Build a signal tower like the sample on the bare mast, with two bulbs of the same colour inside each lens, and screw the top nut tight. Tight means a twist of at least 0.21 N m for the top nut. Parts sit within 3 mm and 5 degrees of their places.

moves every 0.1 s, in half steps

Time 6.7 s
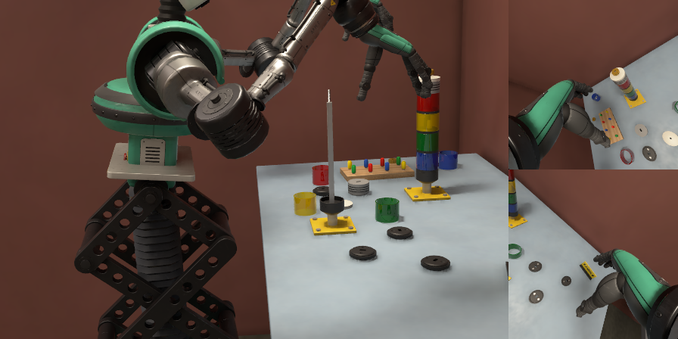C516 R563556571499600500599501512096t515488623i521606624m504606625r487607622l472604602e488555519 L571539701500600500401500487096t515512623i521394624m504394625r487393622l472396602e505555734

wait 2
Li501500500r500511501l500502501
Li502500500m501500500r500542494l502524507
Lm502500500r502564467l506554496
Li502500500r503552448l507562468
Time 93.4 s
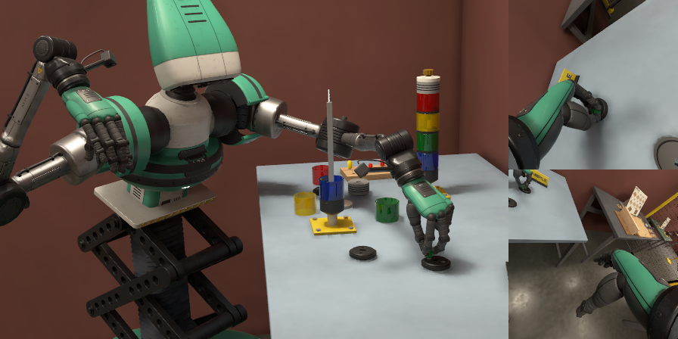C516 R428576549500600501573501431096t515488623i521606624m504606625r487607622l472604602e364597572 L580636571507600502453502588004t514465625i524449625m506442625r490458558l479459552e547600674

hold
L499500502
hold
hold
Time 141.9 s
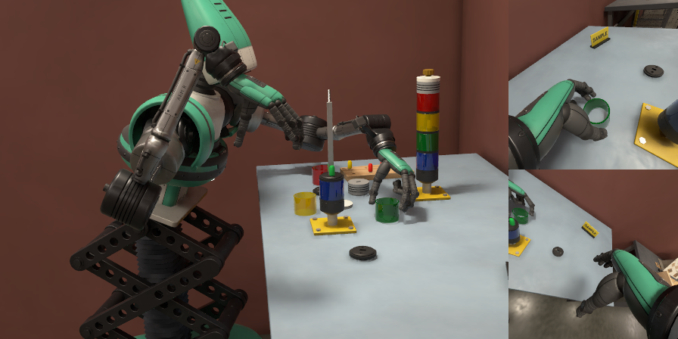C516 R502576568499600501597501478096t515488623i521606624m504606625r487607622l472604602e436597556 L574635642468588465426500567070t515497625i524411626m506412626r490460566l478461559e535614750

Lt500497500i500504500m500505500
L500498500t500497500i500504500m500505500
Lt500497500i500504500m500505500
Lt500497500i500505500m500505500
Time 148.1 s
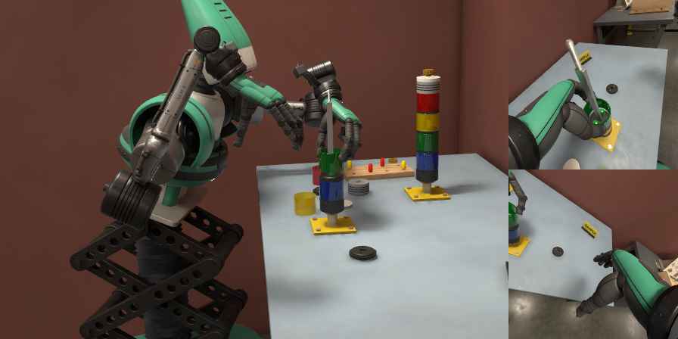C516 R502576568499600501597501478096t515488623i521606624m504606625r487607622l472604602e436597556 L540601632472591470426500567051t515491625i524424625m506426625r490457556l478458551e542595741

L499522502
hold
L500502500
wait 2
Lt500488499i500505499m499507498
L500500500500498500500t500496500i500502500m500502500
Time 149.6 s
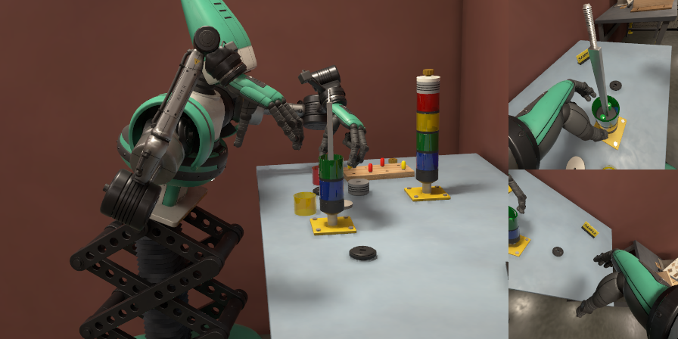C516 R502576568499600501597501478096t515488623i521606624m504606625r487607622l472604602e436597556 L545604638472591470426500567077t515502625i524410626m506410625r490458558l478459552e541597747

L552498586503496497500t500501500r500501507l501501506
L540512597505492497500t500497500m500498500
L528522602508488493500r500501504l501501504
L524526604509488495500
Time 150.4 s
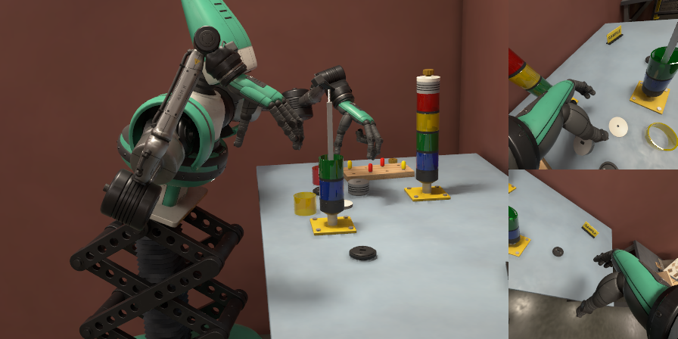C516 R502576568499600501597501478096t515488623i521606624m504606625r487607622l472604602e436598556 L558612678483595474417500556081t516502625i524405625m506405625r490460566l479461559e526597781

L522530603509486495500
L521528604511486496500
L521528602511488496500
L520526599511488496500
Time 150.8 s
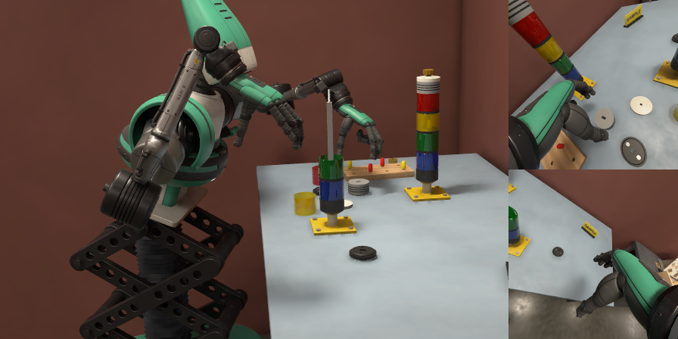C516 R502576568499600501597501478096t515488623i521606624m504606625r487607622l472604602e436597556 L563618699489597480412500548081t516502625i524405625m506405625r490460566l479461559e511594795

L517524583508490496500
L514518568508492496500
L511514547505494497500
L506508533504494498500
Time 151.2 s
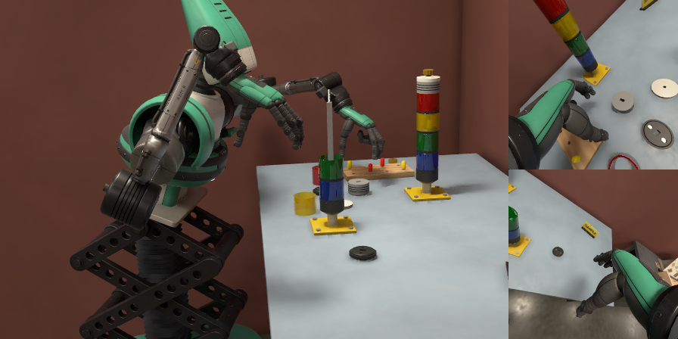C516 R502576568499600501597501478096t515488623i521606624m504606625r487607622l472604602e436597556 L567622713493598484409500542081t516502625i524405625m506405625r490460566l479461559e501589802

L502504517
hold
hold
R500498500 L500498500
R497490500e499492502 L500490500e498492499
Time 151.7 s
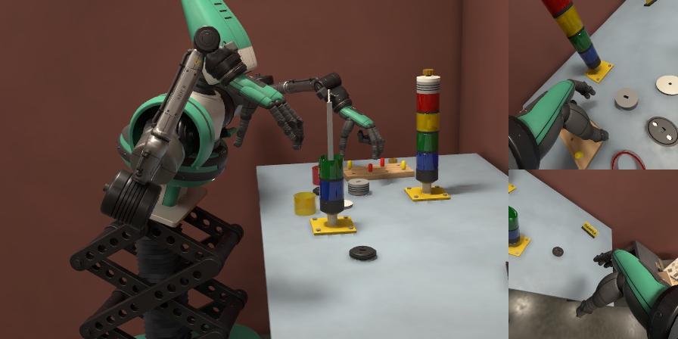C516 R502576568499600501597501478096t515488623i521606624m504606625r487607622l472604602e436597556 L567622715493599485409500541081t516502625i524405625m506405625r490460566l479461559e499588802

R496476502e496478502 L500474500e496482499
R493458502500500497500e492462504 L497458500500500497500e494468498
R494450501e490452502 L494450501e494464498
R497440500e489440501 L499440502e497466495
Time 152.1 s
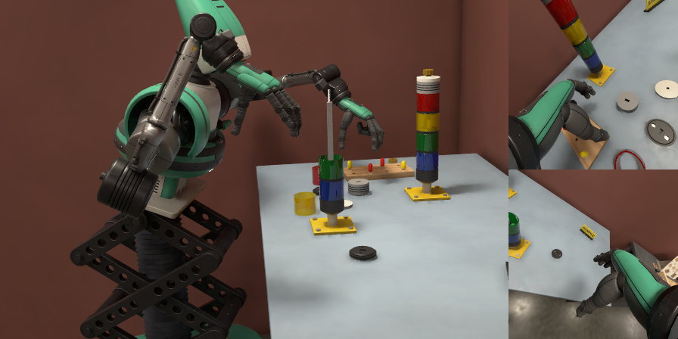C516 R501568568500600501598500478096t515488623i521606624m504606625r487607622l472604602e434590556 L566615715494599484409501541081t516502625i524405625m506405625r490460566l479461559e498583802

R500444500e487438503 L502442501e498466493
R500448500e486442504 L500448500e495462493
R500456500e488450506 L498454499e494460495
R500452500e488448506 L498454499e495462493
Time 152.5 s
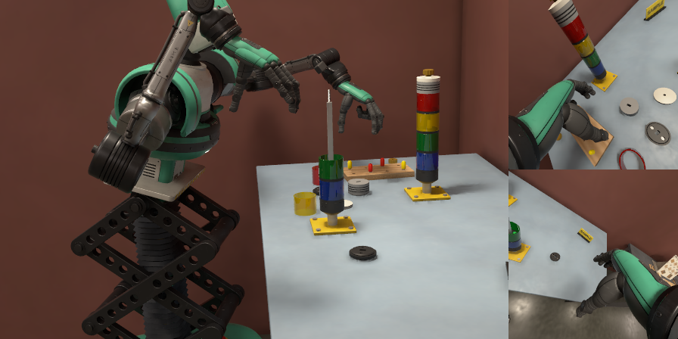C516 R501557568500600501598500478096t515488623i521606624m504606625r487607622l472604602e432578557 L566603716494599484409501541081t516502625i524405625m506405625r490460566l479461559e498575801

R500452500e487446503 L500454500e495464493
R502456501e489452504 L500458500e495466493
R502458501e489452504 L502458501e495466493
R502458501e489452504 L503458500e495466493
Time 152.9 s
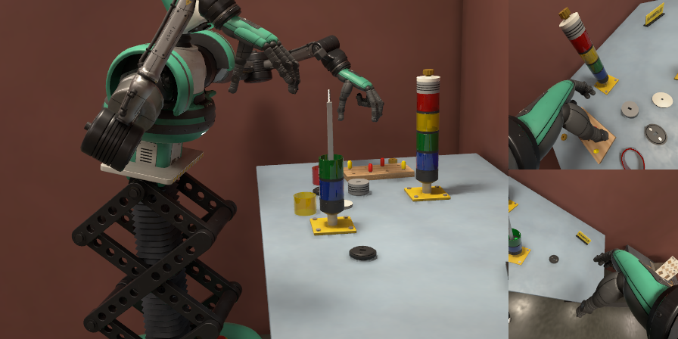C516 R501548569500600501598500478096t515488623i521606624m504606625r487607622l472604602e430567558 L567594715494599484409501541081t516502625i524405625m506405625r490460566l479461559e497568799

R501460498e489452504 L500460500e496468492
R503462500e492454504 L498464499e496474492
R503468500e495460503 L500468500e495476491
R503478500500500500500e498474506 L503482500500500503500e495482491
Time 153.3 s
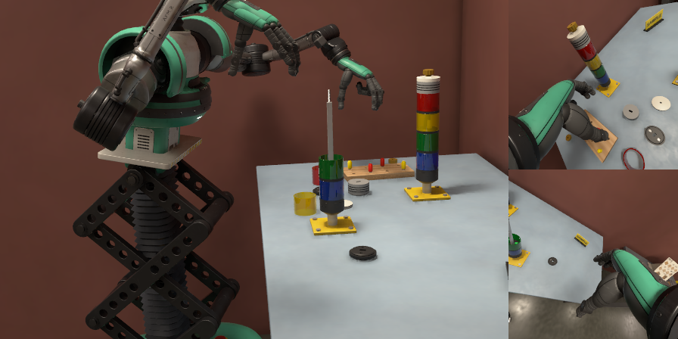C516 R502541568500600501597500478096t515488623i521606624m504606625r487607622l472604602e427558558 L567587715494599484409501541081t516502625i524405625m506405625r490460566l479461559e496562798

R503492500e502490504 Le498494493
Re506500502 L500502500
hold
R501496498500500500500
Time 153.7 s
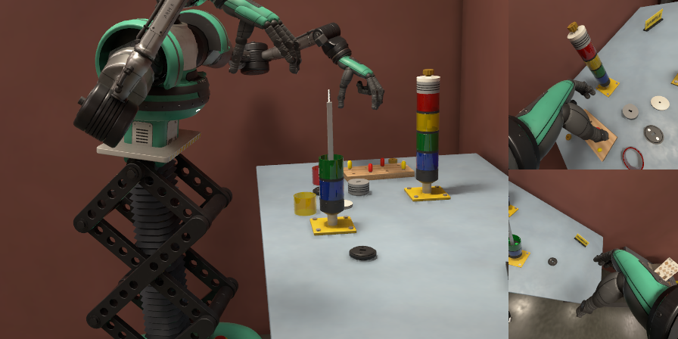C516 R502540568500600501597500478096t515488623i521606624m504606625r487607622l472604602e428557559 L567587715493599484409500541081t516502625i524405625m506405625r490460566l479461559e495561797

hold
R497496500
B499498500
B497493500
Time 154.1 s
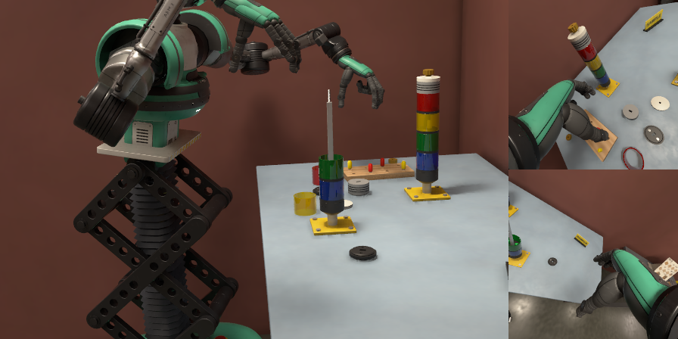C516 R502540568499600501597501478096t515488623i521606624m504606625r487607622l472604602e428557559 L567587715493598484409500541081t516502625i524405625m506405625r490460566l479461559e495561797

B493486500
B490478500
B487471499
B484464499
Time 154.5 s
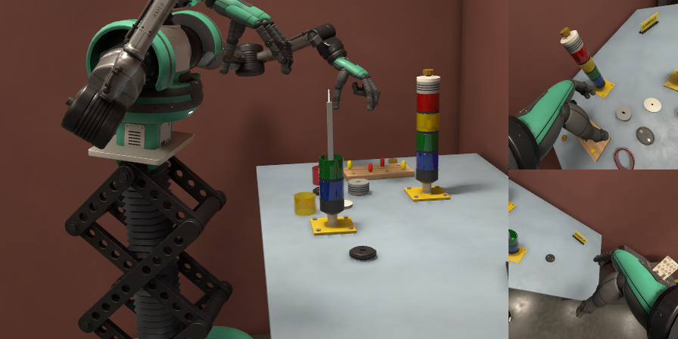C516 R497540561499600501597501478096t515488623i521606624m504606625r487607622l472604602e422557551 L562587708493598484409500541081t516502625i524405625m506405625r490460566l479461559e490561789

B482460499
B480456499
B479453498
B478451498
